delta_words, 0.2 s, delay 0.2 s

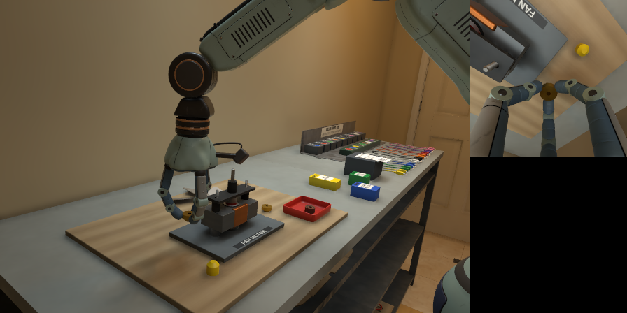R -69 259 601, 0 100 0, -49 0 -87, 21, tips 0 -19 146, 16 9 146, -16 9 146. Base. Camera 353, 2 24 97, 100 -7 0

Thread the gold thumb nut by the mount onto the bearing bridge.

R right 31 up 48 away 37 ccw 46 close 15t500508497i490494495m510494495 B500500500
